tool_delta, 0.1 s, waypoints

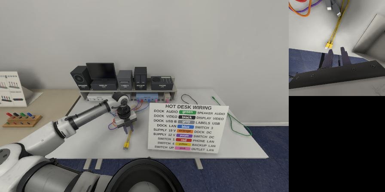R -91 547 282, 11 97 -21, 89 0 45, 25. Base. Head 0 43. Camera 651, 0 68 73, 100 0 0

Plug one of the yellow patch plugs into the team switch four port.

R486487509505500521500 B500500500 E496500
